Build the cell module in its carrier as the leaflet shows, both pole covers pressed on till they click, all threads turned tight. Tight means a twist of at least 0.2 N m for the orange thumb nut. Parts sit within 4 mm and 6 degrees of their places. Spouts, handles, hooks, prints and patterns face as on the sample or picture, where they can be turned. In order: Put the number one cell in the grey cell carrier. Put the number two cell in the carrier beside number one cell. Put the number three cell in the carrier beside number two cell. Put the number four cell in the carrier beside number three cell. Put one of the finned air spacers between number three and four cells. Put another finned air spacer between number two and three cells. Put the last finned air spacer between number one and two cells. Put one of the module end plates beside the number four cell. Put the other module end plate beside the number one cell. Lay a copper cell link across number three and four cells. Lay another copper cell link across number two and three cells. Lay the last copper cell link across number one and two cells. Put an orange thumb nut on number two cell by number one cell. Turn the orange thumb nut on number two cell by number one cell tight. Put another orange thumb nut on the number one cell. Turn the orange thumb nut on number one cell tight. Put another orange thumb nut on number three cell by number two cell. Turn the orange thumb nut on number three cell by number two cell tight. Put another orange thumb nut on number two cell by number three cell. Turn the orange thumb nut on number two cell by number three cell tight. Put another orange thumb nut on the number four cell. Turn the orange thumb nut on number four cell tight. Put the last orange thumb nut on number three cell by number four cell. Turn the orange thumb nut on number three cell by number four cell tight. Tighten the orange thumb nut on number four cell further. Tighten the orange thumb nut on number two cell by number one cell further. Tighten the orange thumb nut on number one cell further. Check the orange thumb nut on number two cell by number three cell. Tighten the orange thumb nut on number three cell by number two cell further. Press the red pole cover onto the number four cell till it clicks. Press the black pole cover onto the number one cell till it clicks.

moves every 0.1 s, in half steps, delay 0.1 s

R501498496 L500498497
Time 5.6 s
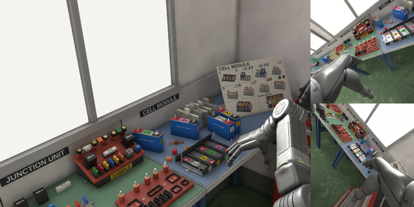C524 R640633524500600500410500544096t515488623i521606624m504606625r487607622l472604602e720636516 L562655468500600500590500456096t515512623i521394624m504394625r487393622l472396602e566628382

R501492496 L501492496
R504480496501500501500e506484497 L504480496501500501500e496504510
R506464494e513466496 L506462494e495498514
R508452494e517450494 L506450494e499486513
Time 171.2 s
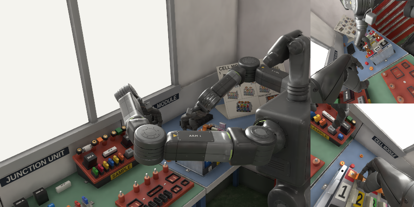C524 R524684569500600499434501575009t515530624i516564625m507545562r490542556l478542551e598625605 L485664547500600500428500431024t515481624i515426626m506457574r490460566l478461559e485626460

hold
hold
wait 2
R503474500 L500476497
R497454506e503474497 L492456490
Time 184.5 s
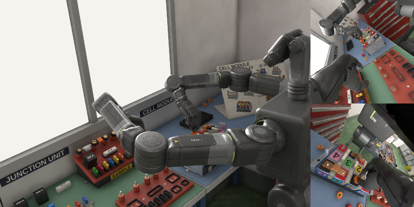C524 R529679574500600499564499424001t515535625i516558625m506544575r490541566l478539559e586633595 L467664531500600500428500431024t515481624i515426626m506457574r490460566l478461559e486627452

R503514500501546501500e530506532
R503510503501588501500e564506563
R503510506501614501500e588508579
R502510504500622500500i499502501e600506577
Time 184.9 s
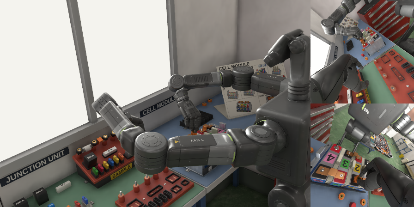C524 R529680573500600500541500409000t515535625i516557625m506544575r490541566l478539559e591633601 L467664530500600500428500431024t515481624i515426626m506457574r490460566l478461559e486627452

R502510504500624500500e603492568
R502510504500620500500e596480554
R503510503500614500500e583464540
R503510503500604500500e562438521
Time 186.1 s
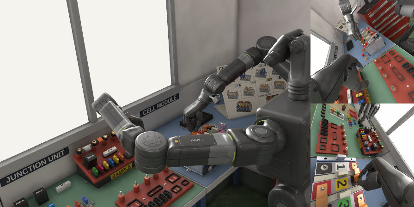C524 R529680574500600499400500497001t515535625i516558626m506544575r490541566l478539559e619607612 L467664530500600500428500431024t515481624i515426626m506457574r490460566l478461559e486627452

R504508501499604499500e440534483
R504508501499618499500e419508459
R504508501501620499500e406494440
R504506501503622497500e406494431
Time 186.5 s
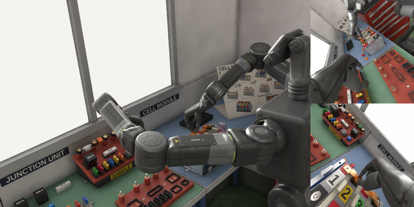C524 R529680574500600498420501560001t515535625i516558625m506544575r490541566l478539559e609612609 L467664530500600500428500431024t515481624i515426626m506457574r490460566l478461559e486627452

R506506500501620499500
R506506500500622497500
R506506500499620499500e429550447 Le501500501
R504506498501620499500t501499500
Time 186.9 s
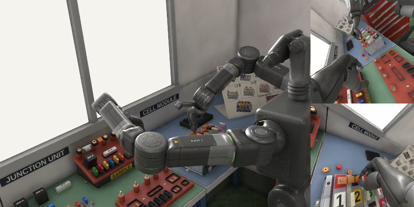C524 R529680574499600499490501599001t514536624i516559625m506544575r490541566l478539559e592612597 L467664530500600500428500431024t515481624i515426626m506457574r490460566l478461559e486627452

R504506498501620499500e448544450
R504506498501590499500i499502501
R504506498499544499500t501499500
hold
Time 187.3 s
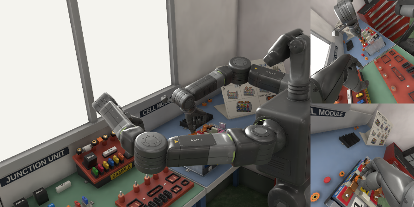C524 R529680574500600500561500579001t515535624i516559625m506544575r490541566l478539559e582620588 L467664530500600500428500431024t515481624i515426626m506457574r490460566l478461559e486627452

Rt501499500
hold
R504504498
R504496498e498490496
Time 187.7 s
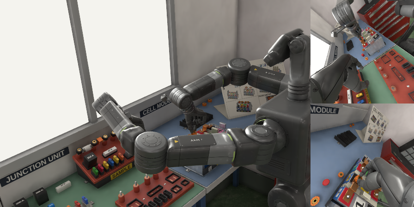C524 R529680574500600500565500576001t516535624i516558626m506544575r490541566l478539559e582621588 L467664530500600500428500431024t515481624i515426626m506457574r490460566l478461559e486627452

R504490498499488501500e504478498
R504490498499450501500t499500500e516484518
R504494501500414503500i500499500e530492538
R504498501501394501500e545478546
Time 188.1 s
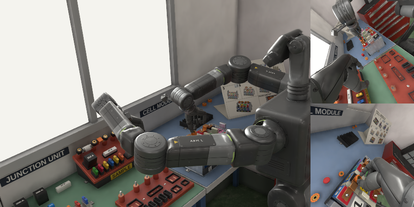C524 R529679574500600499555501584002t516535624i515560626m506544575r490541566l478539559e583618589 L467664530500600500428500431024t515481624i515426626m506457574r490460566l478461559e486628452

R504496501501390501500t500501500i500498499
R503498500500390500500
R501496499499390501500
R503498500499392501500
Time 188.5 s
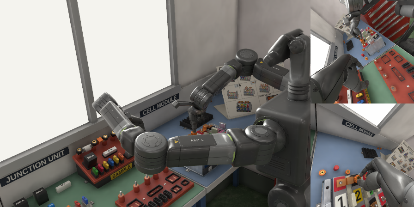C524 R529679574500600499482501598001t515535624i516558625m506544575r490541566l478539559e593614599 L467664530500600500428500431024t515481624i515426626m506457574r490460566l478461559e486627452

R504498501499392501500
R503498500500390500500
R503498500501390501500e578522548
R503498500500398503500
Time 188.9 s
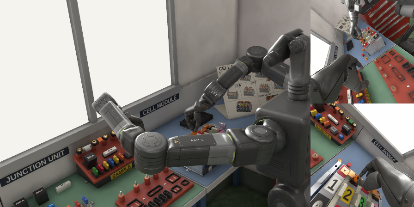C524 R529679574501600499419501559000t515536624i516558625m506544575r490541566l478539559e609616611 L467664530500600500428500431024t515481624i515426626m506457574r490460566l478461559e486627452

R504500501499404501500
R503502503497410500500
R500498503499414501500
R500496500499418501500
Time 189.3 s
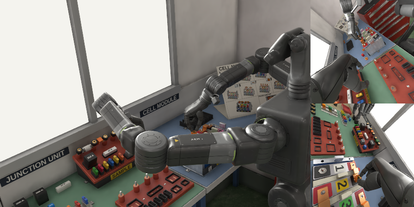C524 R530679574501600500400501494000t515536624i516558625m506544575r490541566l478539559e620621617 L467664530500600500428500431024t515481624i515426626m506457574r490460566l478461559e486627452

R501498499499418501500e490562505
R503498500499416501500e474588499
R504502501500408500500
R503498503501398501500
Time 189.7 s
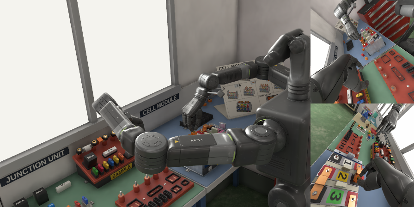C524 R529679574501600499419500442000t515536624i516558625m506544575r490541566l478539559e620632618 L467664530500600499428500431024t515481624i515426626m506457574r490460566l478461559e486628452

R503498500500392503500
R503498497500388503500
R503498497501388501500e411492444
R503498500501388501500
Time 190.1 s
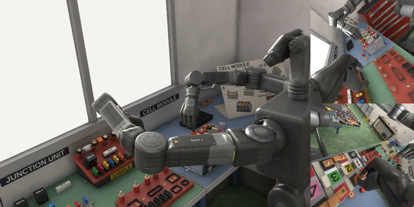C524 R529679574500600499477499403000t515536624i516558625m506544575r490541566l478539559e606640612 L467664530500600500428500431024t515481624i515426626m506457574r490460566l478461559e486628452

R503498503501390501500
R503500500501390501500e417464422
R503498500503414500500e437454435
R504496501503458500500
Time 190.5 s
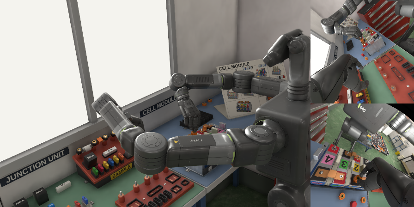C524 R529679573500600498551499414000t515536624i516558625m506544575r490541566l478539559e589637598 L467664530500600500428500431024t515481624i515426626m506457574r490460566l478461559e486628452

R506498503
hold
hold
R500508500
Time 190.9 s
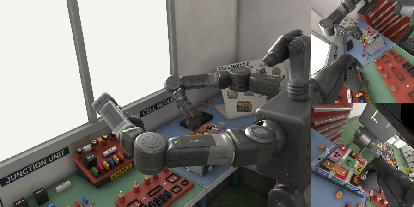C524 R529679574500600499566499425000t515536624i516558625m506544575r490541566l478539559e586633595 L467664530500600500428500431024t515481624i515426626m506457574r490460566l478461559e486628452

R501516499503506500500
R503514500503544500500
R501512501503588500500e561512561
R502510504500616500500i500503501e588510579
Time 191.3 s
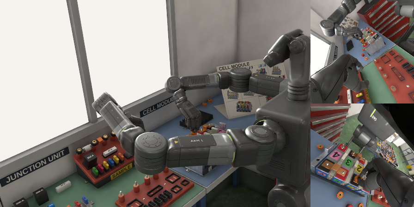C524 R529680573500600501559500419000t515535624i516556624m506544575r490541566l478539559e587634596 L467664530500600500428500431024t515481624i515426626m506457574r490460566l478461559e486628452

R502510504500622500500e599504578
R500510503500622500500t500505499i500498500m500500498r500500499e604498570
R500510503500622500500t500500501i499502501m500500499r500499500e596486557
R500510503500614500500t500499500i499503501e586466542
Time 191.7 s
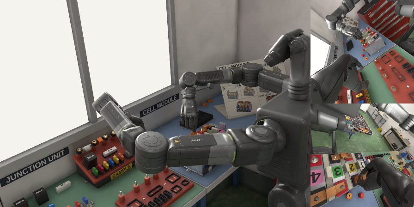C524 R529680574501600500483501401000t515536624i517556625m506544574r490541566l478539559e605633611 L467664530500600500428500431024t515481624i515426626m506457574r490460566l478461559e486628452

R503510503500608500500i499504501m500500501e568442526
R503510503499596501500t500498500i499505502e549432512
R504510501499584501500i498506502e531426498
R504510501500576500500i498507502r500501500
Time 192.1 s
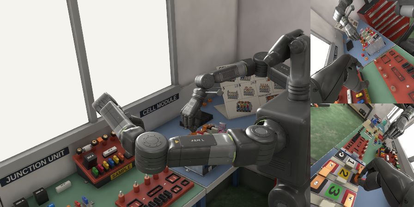C524 R529680574501600499421501439000t515536624i517555624m506544574r490540566l478539559e618623617 L467664530500600500428500431024t515481624i515426626m506457574r490460566l478461559e486628452

R504510501500572500500t500498500i498508502
R504510501500572497500i498509502e492452482
R504510501500572497500t500498501e487494494
R504510501501574499500t500500501i498510502e479532503
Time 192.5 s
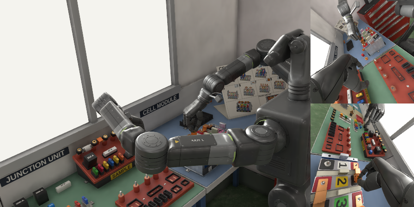C524 R529680574500600499401500485000t515535624i516555625m506544574r490540566l478539559e620609613 L467664530500600500428500431024t515481624i515426626m506457574r490460566l478461559e486628452

R503510503500588500500t500501500i498511502e462546498
R503510503499606499500i498511503e438528479
R503510503500620497500i497511503
R501510501501622496500i497512503
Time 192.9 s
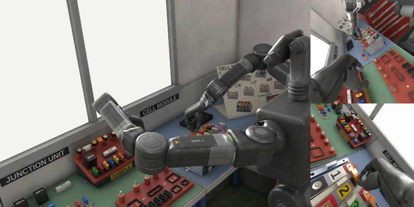C524 R529680574500600498410501543000t515535624i516556624m506544575r490540566l478539559e613615612 L467664530500600500428500431024t515481624i515426626m506457574r490460566l478461559e486628452

R501510501501622499500e408502438
R503510503501622499500i497513503e411496428
R504510504500622497500e420506431
R504510504500622497500i497513502e428544443
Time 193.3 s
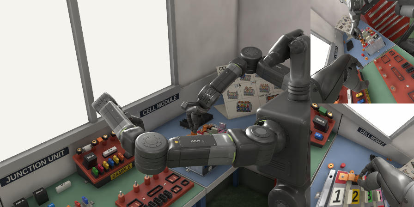C524 R529680573498600498470501596000t515535624i516556625m506544575r490541566l478539559e596613600 L467663530500600500428500431024t515481624i515426626m506457574r490460566l478461559e486627452

R504510504500622497500i497514502e438572455
R506510505500616497500e451548456
R506502503500580497500e468506461
R507496501499530499500
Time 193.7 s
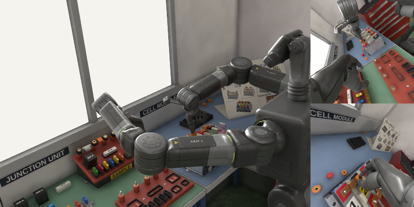C524 R529680574498600499550501587001t515535624i516559625m506544575r490541566l478539559e584621590 L467664530500600500428500431024t515481624i515426626m506457574r490460566l478461559e486628452

R506494500500468500500
R504494501499418501500i501495499
R503494500499388501500i502490498e546456539
R503496500499382501500e556450542
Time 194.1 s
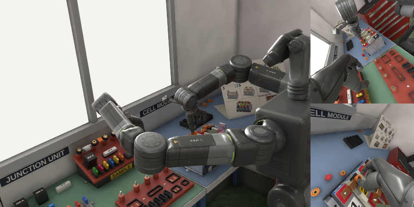C524 R529679574499600499540501592006t515535624i514568627m506544575r490541566l478539559e585618591 L467664530500600499428500431024t515481624i515426626m506457574r490460566l478461559e486627452

R503496500501382501500i500495499e564476555
R503498500501382501500i500498500
R504498501499382501500
R504500501499382501500e587510562
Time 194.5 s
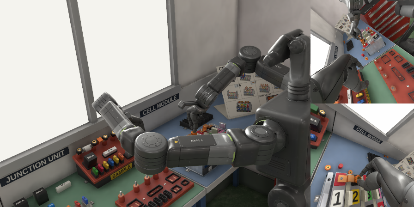C524 R529679574500600499460501591001t515535624i516559625m506544575r490541566l478539559e598612602 L467664530500600500428500431024t515481624i515426626m506457574r490460566l478461559e486627452

R504498501499384501500
R503498500500386503500
R503498500499396501500e563524535
R501498501499410501500
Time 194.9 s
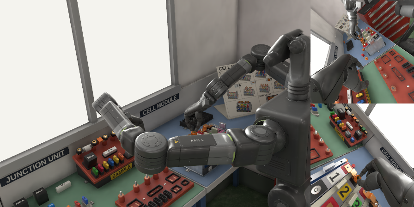C524 R529679574501600499406501533001t515535624i516558626m506544575r490541566l478539559e615616614 L467664530500600500428500431024t515481624i515426626m506457574r490460566l478461559e486628452

R500498503499418501500
R500498500499420501500
R501498501499420501500e497534506
R503498500499420501500
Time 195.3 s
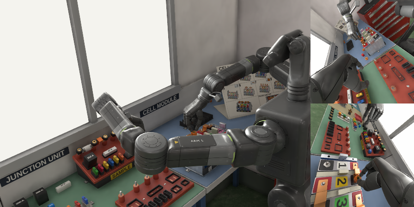C524 R529679574501600499403501475001t515535624i516558626m506544575r490541566l478539559e621621617 L467664530500600500428500431024t515481624i515426626m506457574r490460566l478461559e486628452

R501498501501414501500
R503500500500406500500
R503498500500396500500e436546475
R504500498499388501500
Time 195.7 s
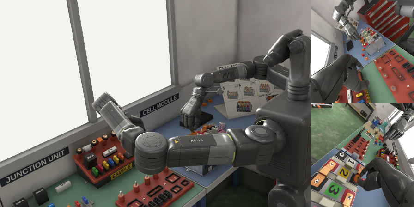C524 R529679574501600500433501425001t515535624i516558626m506544575r490541566l478539559e616631617 L467664530500600500428500431024t515481624i515426626m506457574r490460566l478461559e486628452

R503498497500382503500
R503500500500380503500e400506434
R503498500501380501500
R503498500501380501500e402484415
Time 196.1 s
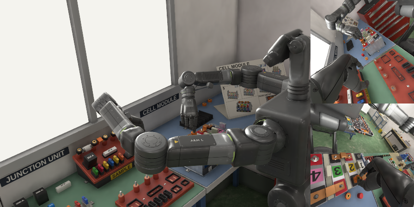C524 R529679574500600499506499400001t515535624i516558626m506544575r490541566l478539559e600636608 L467664530500600500428500431024t515481624i515426626m506457574r490460566l478461559e486628452

R504498498503406500500
R504496501503450500500e465482461
hold
hold
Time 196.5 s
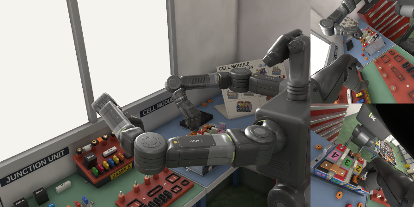C524 R529679573500600499564499423001t515535624i516558626m506544575r490541566l478539559e586633595 L467664530500600500428500431024t515481624i515426626m506457574r490460566l478461559e486628452

hold
R501508499
R501516499501508501500
R503516500501546501500
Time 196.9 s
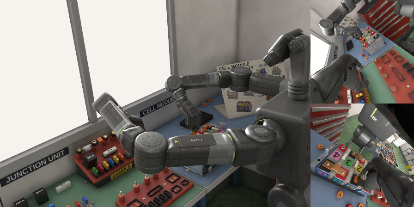C524 R529679574500600500564500423001t515535624i516558626m506544575r490541566l478539559e586633595 L467664530500600500428500431024t515481624i515426626m506457574r490460566l478461559e486627452

R503510503501588501500e560512562
R502510504500614500500e580510575
R502510504500622500500t500501500e596502576
R502510504500622500500i499501500e601496567
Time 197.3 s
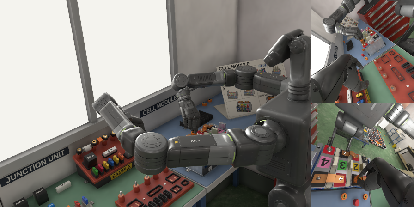C524 R529680573500600501521501402001t515535624i516558625m506544575r490541566l478539559e596634605 L467664530500600500428500431024t515481624i515426626m506457574r490460566l478461559e486628452

R504510504500620500500e598484556
R503508503500614500500e583466540
R503508503500604500500e565442524
R503508503500594500500e546424509
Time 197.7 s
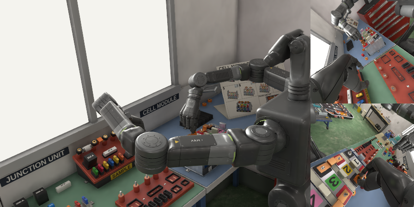C524 R529680574501600501444501417001t515535624i516558625m506544575r490541566l478539559e614630616 L467664530500600500428500431024t515481624i515426626m506457574r490460566l478461559e486628452

R506508503499582501500t500501500e525424496
R506508503500574500500i499502501e511422485
R504508501500572500500e499432480
R504508501500572500500e491468486
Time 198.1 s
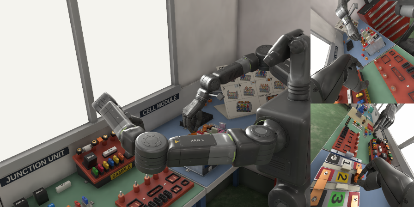C524 R529680574500600500408500462001t515535624i516558625m506544575r490541566l478539559e620615616 L467664530500600500428500431024t515481624i515426626m506457574r490460566l478461559e486627452

R506510500500572500500e484510497
R504508501500574500500e476540503
R504508501499588499500e457542494
R504508501499608499500t501501500e434520475
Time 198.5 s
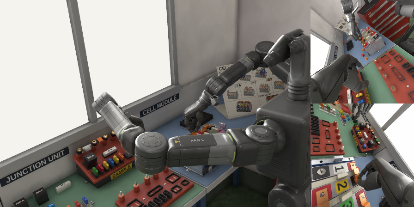C524 R529680574500600500401500510001t514535625i516558625m506544575r490541566l478539559e618613614 L467664530500600500428500431024t515481624i515426626m506457574r490460566l478461559e486628452

R503508500500618497500e413500454
R503508500501622499500e405490438
R506508500501620499500i499503501e407496433
R506508500501622499500e414500431
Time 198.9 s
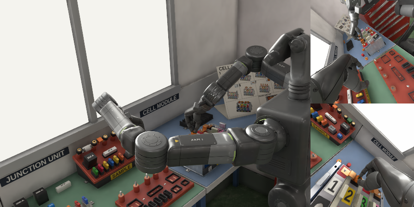C524 R529680574500600499435501576001t514535625i516557625m506544575r490541566l478539559e604614607 L467664530500600499428500431024t515481624i515426626m506457574r490460566l478461559e486628452

R504508498500622497500e421510432
R503508500500620500500t502501499e429552444
R503508500500622500500i499503500
R506508500499618499500t501500500e448540450
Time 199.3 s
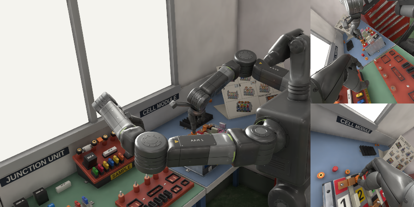C524 R529680574499600500512500599000t515536624i516559626m506544575r490541566l478539559e588617595 L467664530500600500428500431024t515481624i515426626m506457574r490460566l478461559e486627452

R504500498499584499500e468498458 Le500500500
R504492498
R504490498500472500500
R506496500500420500500t499499500i500499500e527488533
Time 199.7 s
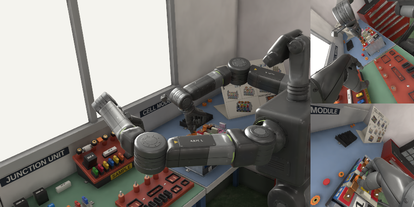C524 R529680574500600500565500576001t516536624i516560626m506544575r490541566l478539559e582620587 L467664530500600500428500431024t515481624i515426626m506457574r490460566l478461559e486627452

R504494501500390500500
R504496501499382501500e555470552
R503496500499382501500i500499500
R503498500500382500500
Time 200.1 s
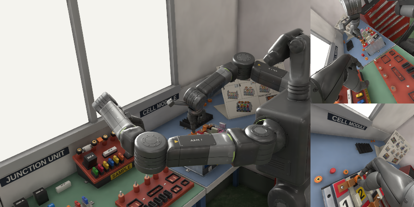C524 R529679574500600499505501600001t515535624i516559626m506544575r490541566l478539559e590616596 L467664530500600500428500431024t515481624i515426626m506457574r490460566l478461559e486627452

R503498500500382500500
R503498500499382501500
R503498500499382501500
R504498501499384501500e583522551 Le499500499
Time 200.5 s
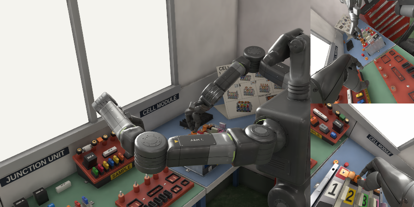C524 R529679574501600499430501571001t515535624i516558626m506544575r490541566l478539559e605615608 L467664530500600500428500431024t515481624i515426626m506457574r490460566l478461559e486627452

R503498503499392501500
R501498501499404501500
R500496500499414501500
R501498501499416501500
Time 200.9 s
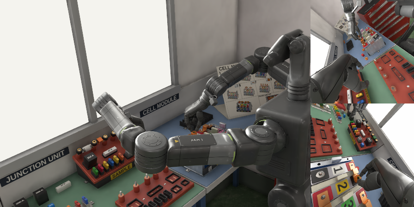C524 R529679574501600500400501504001t515535624i516558626m506544575r490541566l478539559e619620616 L467664530500600500428500431024t515481624i515426626m506457574r490460566l478461559e486627452

R501498501499418501500e505530507
R501500501500418500500
R503498500500412500500
R504500498500406500500e455548487
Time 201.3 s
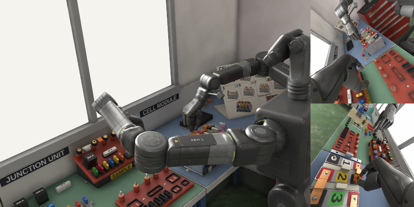C524 R529679574501600500413501450001t515535624i516558626m506544575r490541566l478539559e620626618 L467664530500600500428500431024t515481624i515426626m506457574r490460566l478461559e486627452

R503498500499398501500
R503498500499390501500
R504500498499384501500e404522448 L503498500
R503498500501380501500
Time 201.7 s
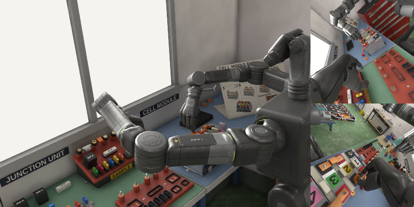C524 R529679574501600500465500406001t515535624i516558626m506544575r490541566l478539559e609635614 L467664530500600500428500431024t515481624i515426626m506457574r490460566l478461559e486627452

R503498500501380501500
R504498498501382501500e402484417
R504498498501408499500
R504496501503454500500
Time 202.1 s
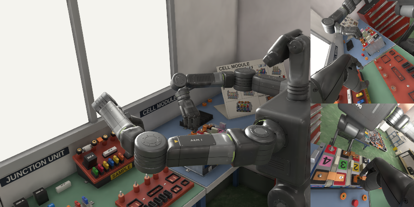C524 R529679574500600499545499411001t515535624i516558626m506544575r490541566l478539559e590635600 L467664530500600500428500431024t515481624i515426626m506457574r490460566l478461559e486627452

hold
R504498504
hold
R501500499
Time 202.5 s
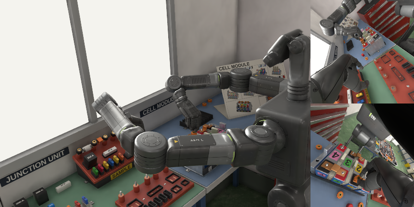C524 R529679574500600500562500421001t515535624i516558626m506544575r490541566l478539559e587634596 L467664530500600500428500431024t515481624i515426626m506457574r490460566l478461559e486627452

R501510499
R503516500500510500500e504504504
R504512501500550500500e532506534
R503512503501592501500e563510565
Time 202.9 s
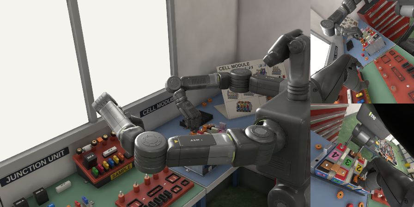C524 R529680573500600500560500420001t515535624i516557625m506544575r490541566l478539559e587634596 L467664530500600500428500431024t515481624i515426626m506457574r490460566l478461559e486627452

R502512504501616501500e591512579
R502512504500620500500i499503501e597504574
R502512504500622500500e598494564
R502512504500620500500i499503501e593480552
